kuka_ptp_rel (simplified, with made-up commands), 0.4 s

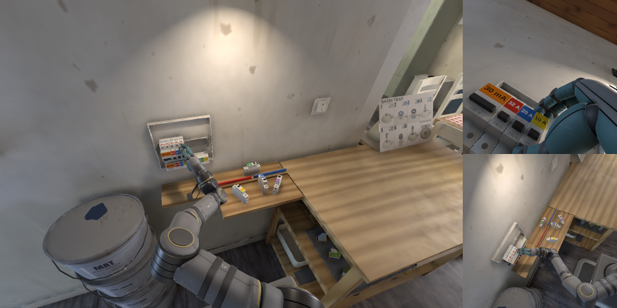R joints -55 76 -61 99 34 -90 46, 628 145 1072, 92 39 3, -5 5 100, 40, tips 14 12 105, 17 65 105, 3 65 105. Torso joints 542. Base. Head -17 38. Camera 19 133 1527, 75 -23 -62, -29 -96 0

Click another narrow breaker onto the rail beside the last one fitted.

PTP_REL {A1 1.91, A2 1.61, A3 -0.23, A4 -3.50, A5 0.00, A6 0.15, A7 -1.74}
GRIP(25.2)
SET_base({forward -0.3, left -0.1, turn_left 0.00})
